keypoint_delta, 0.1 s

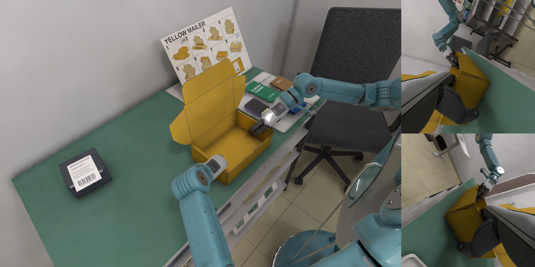R 172 640 607, -41 88 22, -71 -16 -69, 26, tips 15 26 124, 21 66 125, 4 68 125. L -7 641 431, -21 88 42, -71 16 -68, 27, tips 15 -26 124, 22 -67 125, 4 -68 125. Base. Camera 1471, -4 73 68, 100 6 0

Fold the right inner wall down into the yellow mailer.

R501505502497499498503501505t500499500i500496499m500498499 L498504499502499504495501498t500500500i499501500m500504499
